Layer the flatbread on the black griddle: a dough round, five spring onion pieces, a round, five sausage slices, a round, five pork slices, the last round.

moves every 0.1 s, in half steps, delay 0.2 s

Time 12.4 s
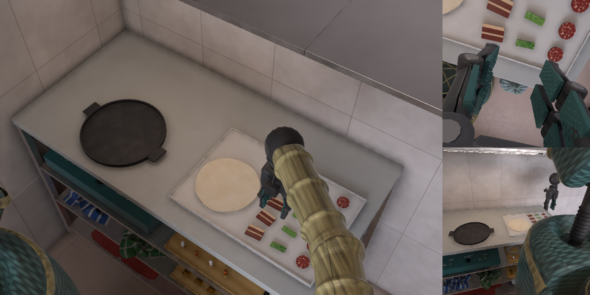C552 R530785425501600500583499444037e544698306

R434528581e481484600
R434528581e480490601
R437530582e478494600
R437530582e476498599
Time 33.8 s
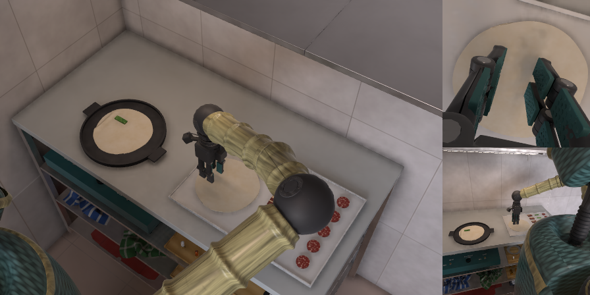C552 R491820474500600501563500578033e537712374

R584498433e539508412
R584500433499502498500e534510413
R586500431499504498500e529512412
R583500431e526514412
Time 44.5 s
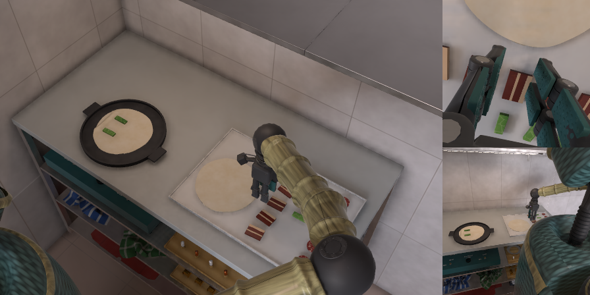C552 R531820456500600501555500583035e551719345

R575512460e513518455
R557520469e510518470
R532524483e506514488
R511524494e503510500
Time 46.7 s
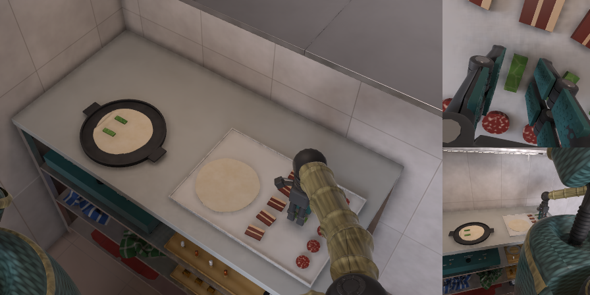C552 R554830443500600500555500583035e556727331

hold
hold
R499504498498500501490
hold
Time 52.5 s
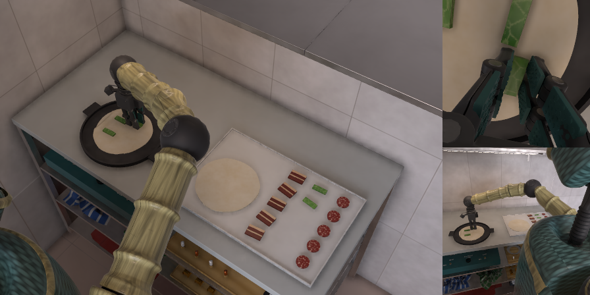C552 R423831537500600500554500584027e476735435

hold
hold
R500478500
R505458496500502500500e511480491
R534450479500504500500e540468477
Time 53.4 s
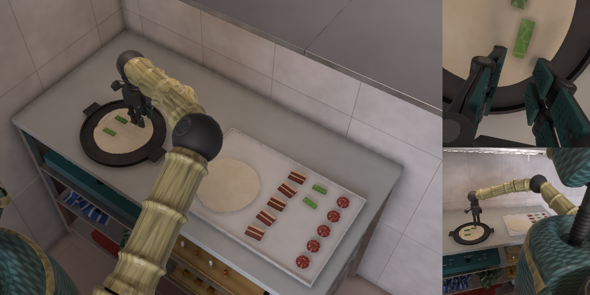C552 R433821531501600501557499582035e483728430

R596500444498506501500e577480443
R597498443500506500500e575482443
R596500444499504498500e571484441
R594500445497504500500e566488442
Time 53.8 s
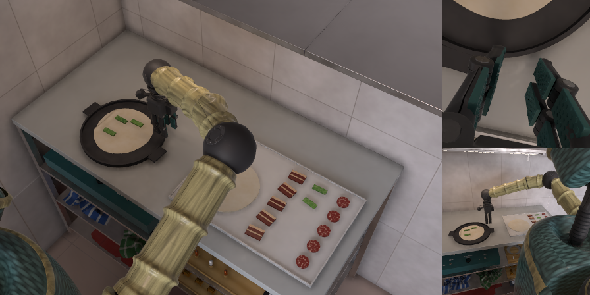C552 R454820519500600501560500580035e501722418

R594500445498506501500e564488438
R596500444498506501500e561490435
R595498443499506498500e558492435
R594500445499506498500e557496433
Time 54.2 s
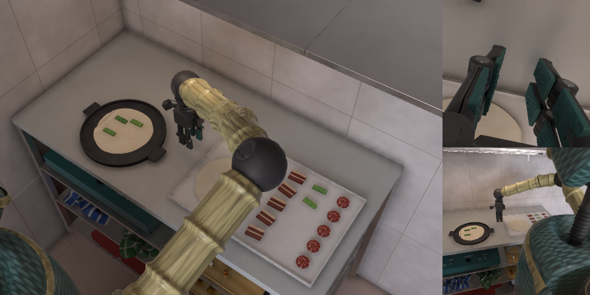C552 R475820507500600501563500577035e516719404

R594500445500506500500e554498433
R594500445498504501500e550498431
R595500443497504500500e548500431
R593500444499506498500e543500434
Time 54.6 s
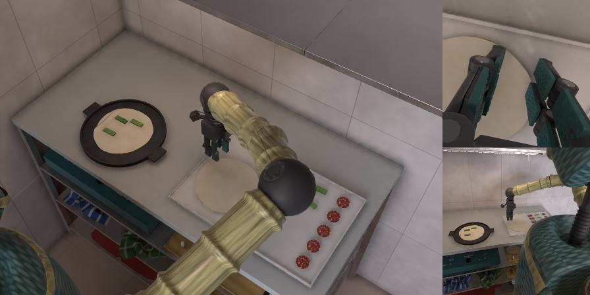C552 R496820495500600501567499575035e529718389

R594498445500506500500e542502433
R594498445500506500500e539504432
R594500445500506500500e536506432
R593500447499506498500e533508434
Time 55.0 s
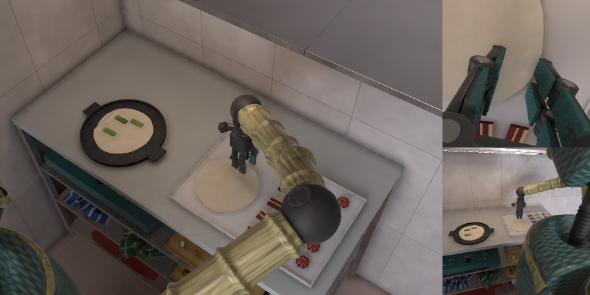C552 R517820482500600500569500572035e539718374

R594500445499506498500e531512436
R594498445e527510436
R593500444500504500500e524508439
R591502445500506500500e522510443
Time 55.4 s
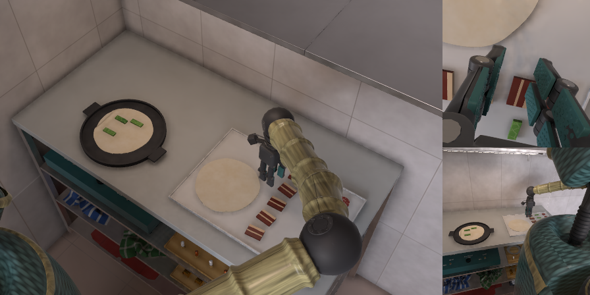C552 R537820470500600500573500569035e547720359

R587506449499506498500e520514447
R573514457499506498500e517518459
R556520467500506500500e512518473
R531524481500504500500e507514490
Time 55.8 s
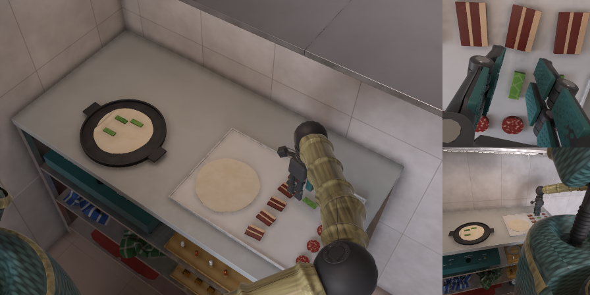C552 R557821458500600500575500566035e552723346

R512524493499504498500e503510500
hold
R498502501
hold
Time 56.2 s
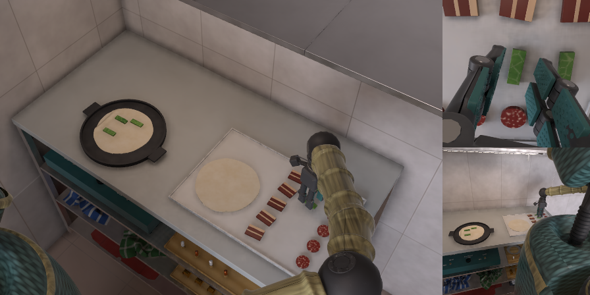C552 R563827455500600500577500563035e554726342

hold
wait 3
R497498502
hold
hold
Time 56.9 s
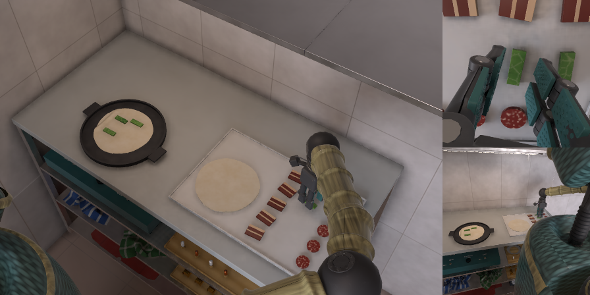C552 R563826455500600500577500563035e554726342

hold
R497510500500492500500
R498520501500486500500
R498524501500486500500
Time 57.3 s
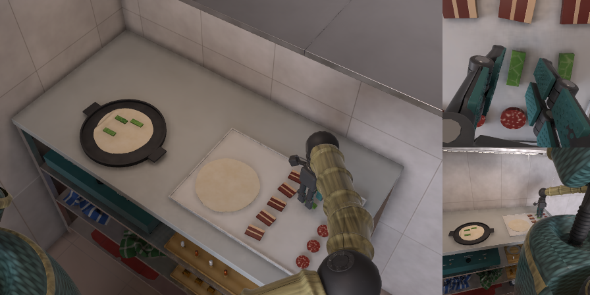C552 R563826455500600500577500563035e553726342

R498520501500488500486
R497514500500492500500
R500508500
hold
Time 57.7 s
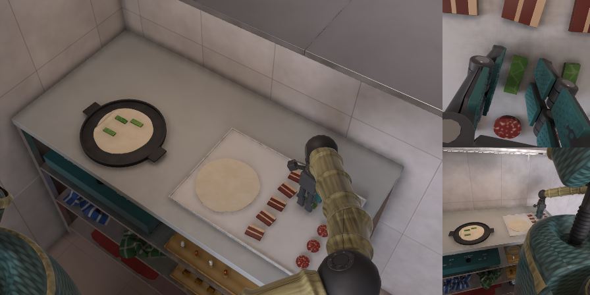C552 R563831455500600500571500571030e554728344

hold
R499504498500500500490
hold
hold
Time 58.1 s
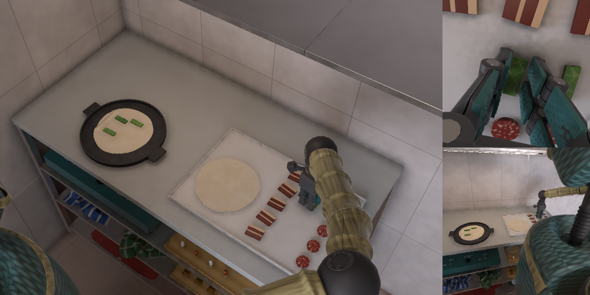C552 R563832455500600500570500572021e554728344

hold
hold
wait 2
R499484498
R493462500e500490493
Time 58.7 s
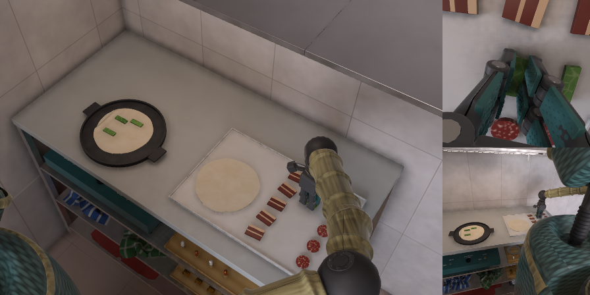C552 R563832455501600500569499572013e554728344

R465446514500498500500
R437448526
R414466536498496501500e483472533
R404482539e481480545
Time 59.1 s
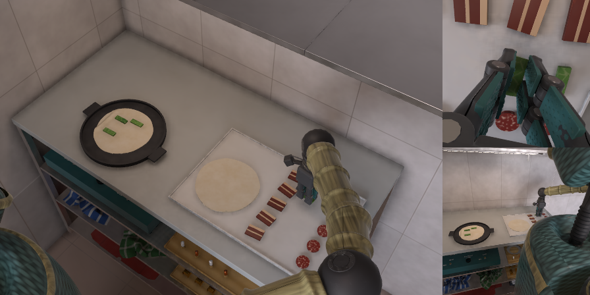C552 R558824457500600501569499573013e553726343

R399496540500496500500e481486550
R400498541e477484553
R399500540500498500500e475486557
R399498540500496500500e474488558
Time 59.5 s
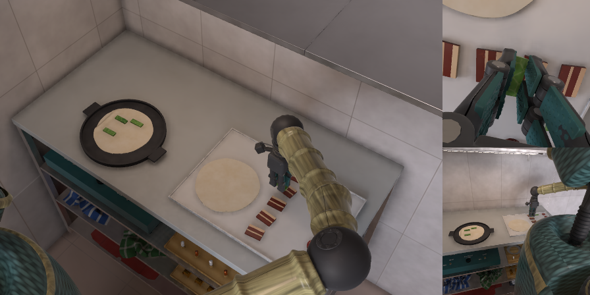C552 R537820466500600500567500574013e549720352

R400500541e472490559
R402500540501498502500e469490559
R401500538498496501500e466490561
R399498540e463492564
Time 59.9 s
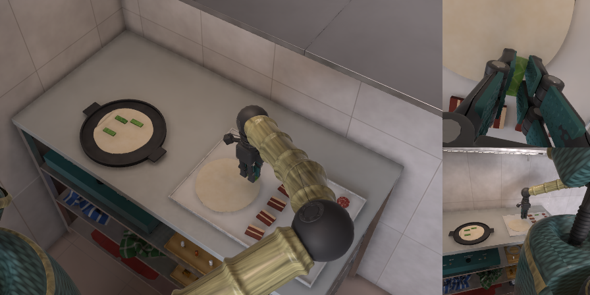C552 R515820475501600500565499576013e543717364

R400498541500496500500e460492563
R400500541e459494562
R402498540501496502500e456494561
R400498541e452494562
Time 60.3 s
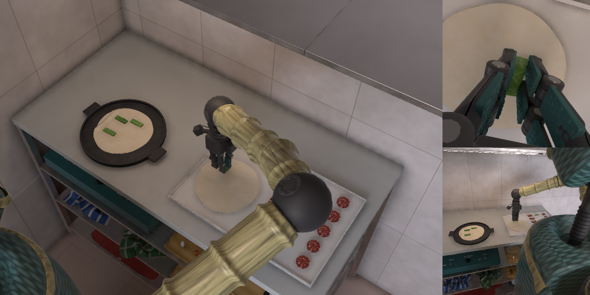C552 R494820483501600499563500577013e535715379

R399500540501496502500e450498563
R399500540e448500563
R402500540500498500500e445502563
R402500540500496500500e441502561
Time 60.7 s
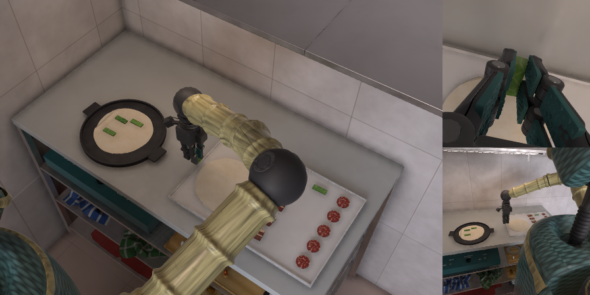C552 R472820492500600500561500579013e525714393

R400500541e439504559
R400498541503496500500e438506558
R402500540e436506554
R401500538500498500500e433510554
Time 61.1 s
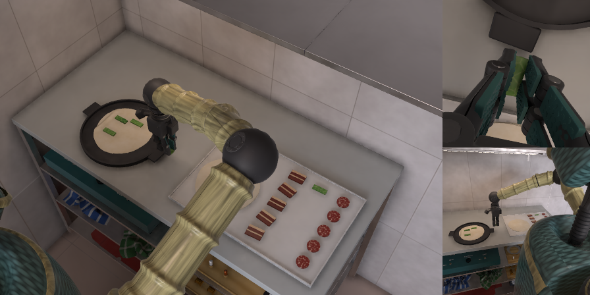C552 R450820501500600499559500580013e511715406

R399500540500496500500e430514554
R402502540e428514550
R405508537501496502500e428518548
R411518535e431524545
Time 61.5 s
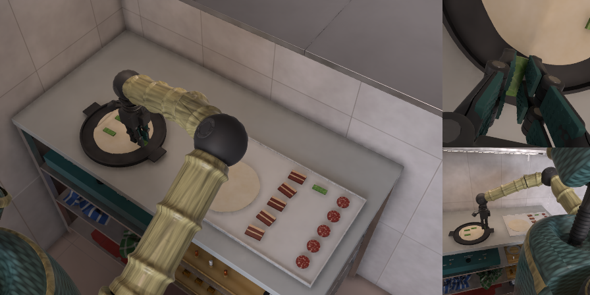C552 R428820510500600499557500582013e496717419

R432534527502496499500e446532539
R458544517e465530527
R483540508501498502500
R496528501501498502500
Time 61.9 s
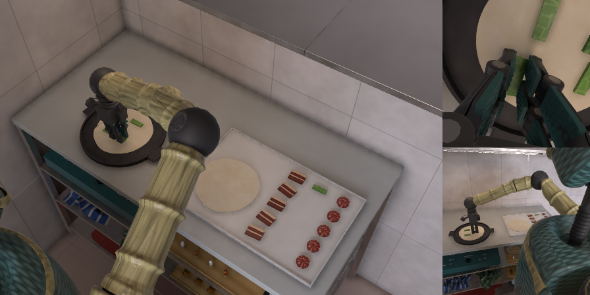C552 R411826517501600499555500583013e482722429

R500514500
hold
hold
hold
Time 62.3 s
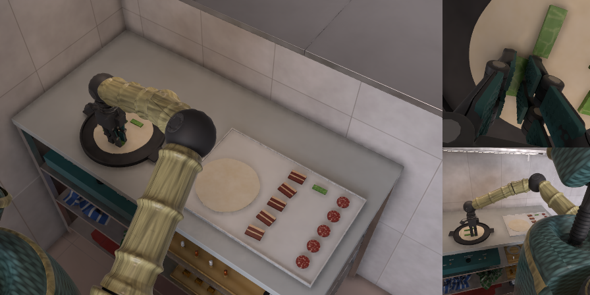C552 R410831518500600500554500584013e479726431

hold
hold
R502500499
hold
hold
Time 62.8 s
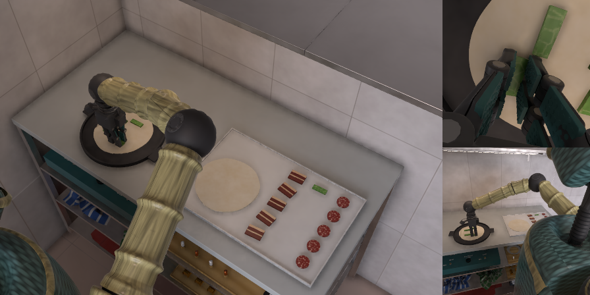C552 R410831518500600500554500584013e480726431

hold
hold
hold
R499500498500500500519
hold
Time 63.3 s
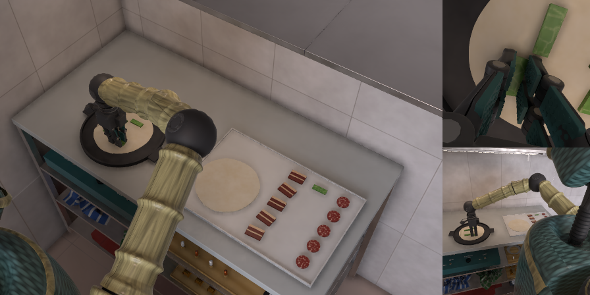C552 R410831517500600500554500584013e480726431

hold
hold
hold
hold
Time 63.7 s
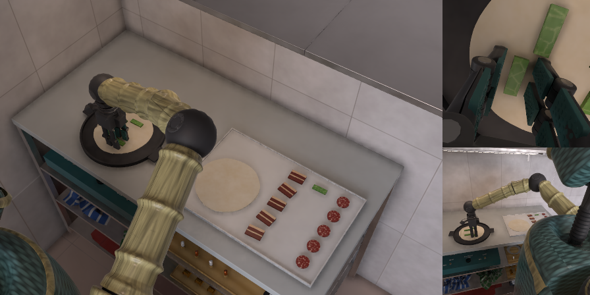C552 R410831517500600500554500584032e480726431

R500478500
R506458498
R537452489e533472474
R570458476500500500503e559474462
R596472471e573476454
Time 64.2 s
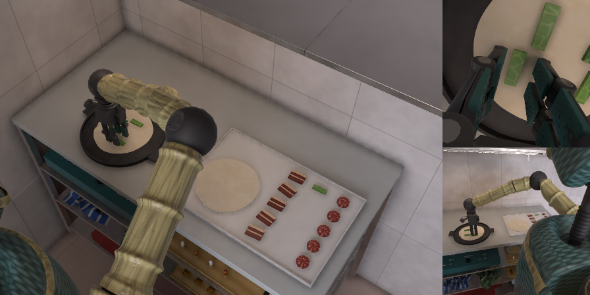C552 R411825517500600500554500584032e480723430

R601488468e575484453
R601498468e575494453
R602498469e571496451
R604498468e568494448
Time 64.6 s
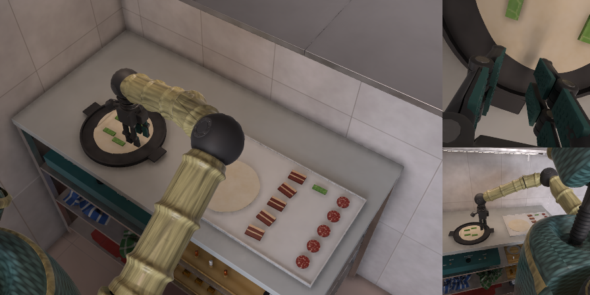C552 R432820511500600501554499584035e495718420

R601500468e564496448
R601500468e561498448
R601500468e560502447
R602500469e557502446
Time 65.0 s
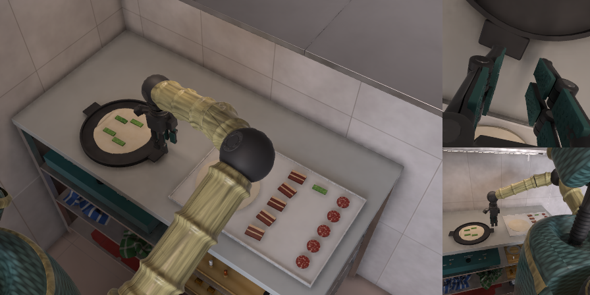C552 R454820504500600501554499584035e510717409

R602500469e554504446
R600500469e551506445
R600500469e549506445
R602500469e546506445
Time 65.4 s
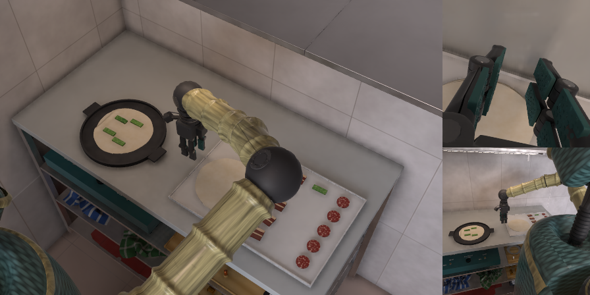C552 R477820497500600500554500584035e523717396

R602500469e543506444
R601500468e540508444
R600498469e537510446
R601500470e535512448
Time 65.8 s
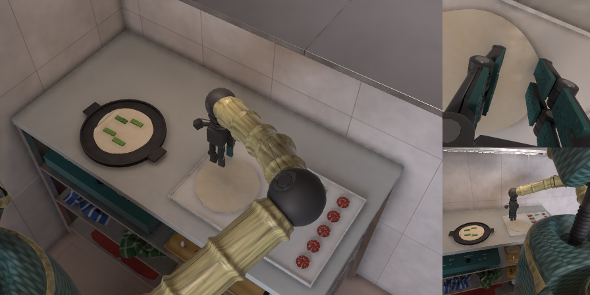C552 R499820490500600500554500584035e533719384

R602500469e532512450
R601500468e531514451
R600498469500500500500
R600500469
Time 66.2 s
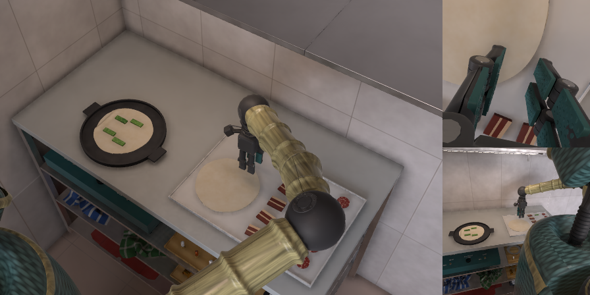C552 R522820483500600500554500584035e541721372

R602500469e522514460
R602500469e522518460
R602500469e520520464
R598502470e517518469
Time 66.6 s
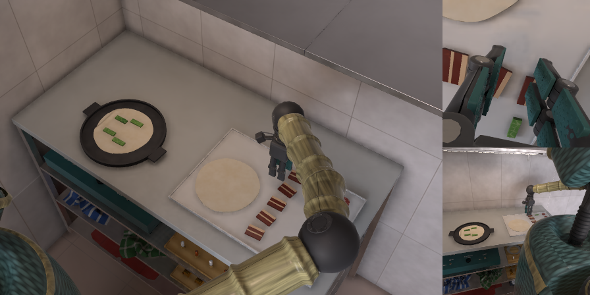C552 R545820476500600500554500584035e547724362

R592504472e515518473
R577512476
R559520482
R533526490
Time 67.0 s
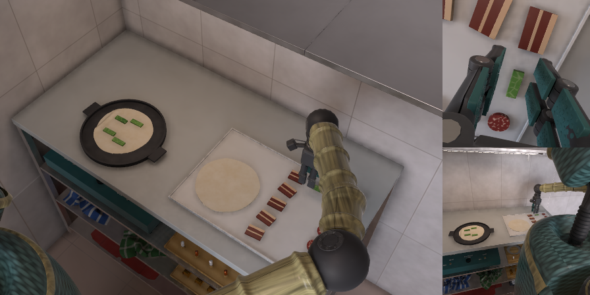C552 R566821469500600500554500584035e551729355

R510524497
R500512500
hold
hold
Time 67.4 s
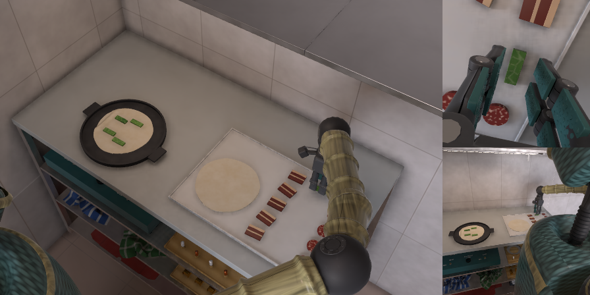C552 R572826467500600500554500584035e552732354

hold
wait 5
R496510501
R494520499500498500500
R497524500
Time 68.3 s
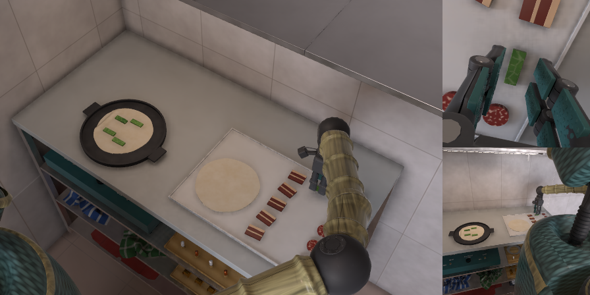C552 R572826467500600500554500584035e552732354

R499520498500498500486
R499514498
R498508501
R498504501500500500490
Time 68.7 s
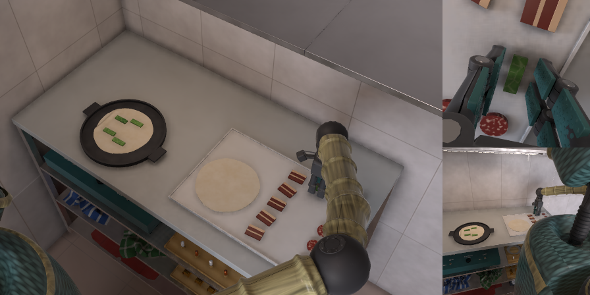C552 R572831467500600500553500585033e552733355

hold
hold
hold
R497504500498500501497
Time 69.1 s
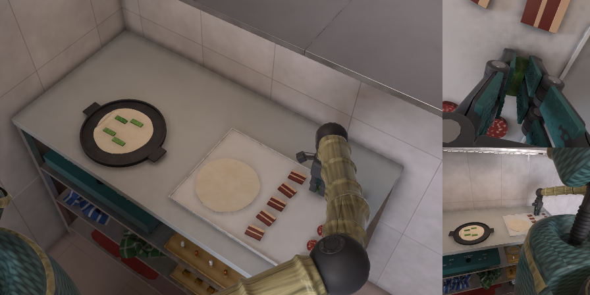C552 R572832467500600500553500585013e552734355

Re502508499
hold
hold
hold
hold
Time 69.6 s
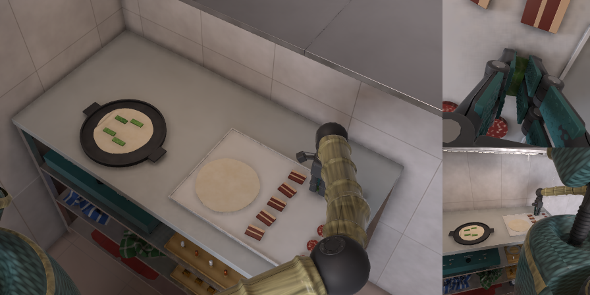C552 R571832467500600500553500585013e553734355

R499482498
R494462502
R465446514
R431448525e489472511
R408464535e484474522
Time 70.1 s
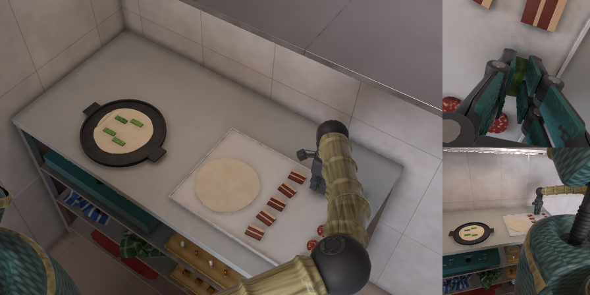C552 R571828467500600500553500585013e552732354

R400486537e481480535
R396494539e479482539
R396496539e477484543
R396498539500502500500e475486547
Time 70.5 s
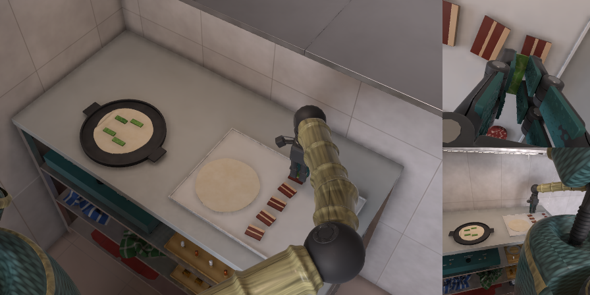C552 R553821474500600500553500585013e549727359

R395500538e474488548
R395500538e471486550
R398500538e469488552
R398498538e466490554
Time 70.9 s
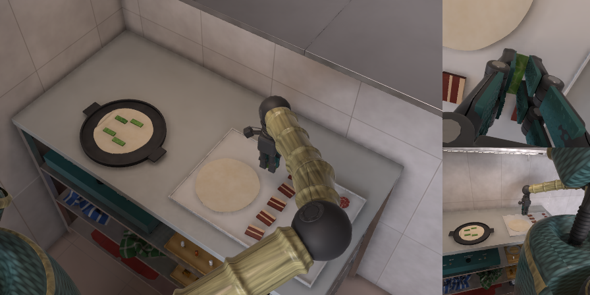C552 R531820483500600500554500584013e543723369

R396500539e464492555
R396500539e460490556
R398500538e458494557
R398498538e455496557
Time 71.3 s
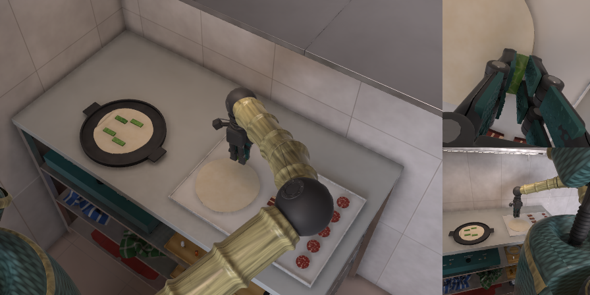C552 R508820491500600500554500584013e536721381

R398498538e453496557
R396500539e448494557
R396500539e447498559
R398500538e445502557
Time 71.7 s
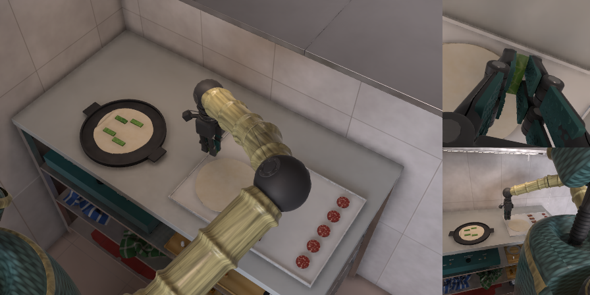C552 R485820500500600500554500584013e526719394

R398500538e441502555
R398498538e439502555
R395500538e436504554
R396500539e433508554
